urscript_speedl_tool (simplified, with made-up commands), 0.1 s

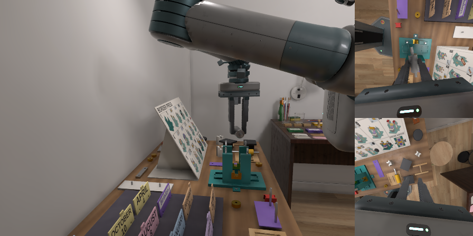R 292 126 1116, 0 100 0, 57 0 82, 28. L 204 186 764, 0 100 1, -100 0 3, 29. Camera 363, -1 17 98, 100 3 0

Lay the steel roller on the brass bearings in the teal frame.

right: speedl(in_tool([0.000, 0.000, 0.000, 0.00, 0.00, 0.00]), a=5)
right: rq_move(199)
left: speedl(in_tool([0.031, 0.010, 0.106, 0.01, -0.03, 0.27]), a=5)
left: rq_move(255)
